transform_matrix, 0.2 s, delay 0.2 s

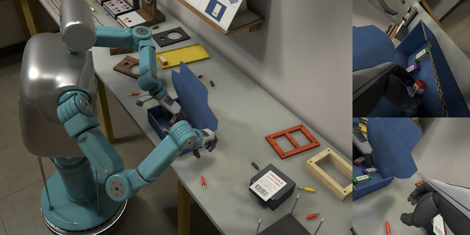R 533 -398 932, 5 3 -100, 86 50 6, 35, tips 16 22 124, 21 72 125, 4 71 125. L 489 -98 805, 14 15 -98, -74 68 0, 45, tips 15 -16 125, 21 -76 125, 4 -76 125. Base. Camera 260 -1211 1969, 15 69 -71, 98 -22 -1
right matrix: -0.504 0.863 0.048 0.533 0.864 0.503 0.032 -0.398 0.004 0.057 -0.998 0.932; gripper: 0.035; thumb: 0.016 0.022 0.124; index: 0.021 0.072 0.125; middle: 0.004 0.071 0.125
left matrix: -0.662 -0.736 0.139 0.489 -0.721 0.677 0.151 -0.098 -0.205 -0.001 -0.979 0.805; gripper: 0.045; thumb: 0.015 -0.016 0.125; index: 0.021 -0.076 0.125; middle: 0.004 -0.076 0.125
base: 0.000 0.000 0.000

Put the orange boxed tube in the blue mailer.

right thumb: 0.015 0.021 0.124; middle: 0.004 0.072 0.125
left matrix: -0.662 -0.736 0.139 0.489 -0.721 0.677 0.151 -0.098 -0.205 -0.001 -0.979 0.837; thumb: 0.015 -0.017 0.125
